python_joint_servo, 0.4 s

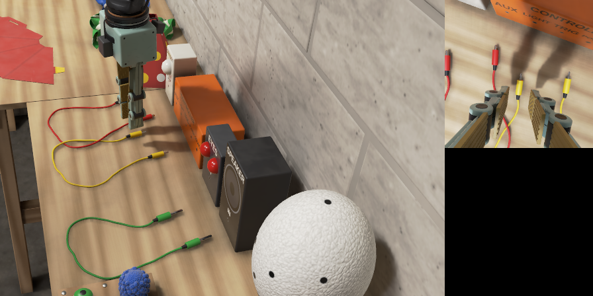R joints -43 56 86 -2 36 33, 698 602 69, 4 0 -100, 20 -98 1, 34. Torso joints 162. Camera 465 -554 912, 29 73 -62, 95 -31 9
arm.servo_j([-0.743, 0.986, 1.497, -0.043, 0.633, 0.579])
arm.gripper.move(0.034)
torso.move(0.162)

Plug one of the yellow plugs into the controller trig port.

arm.servo_j([-0.740, 0.995, 1.501, -0.034, 0.613, 0.570])
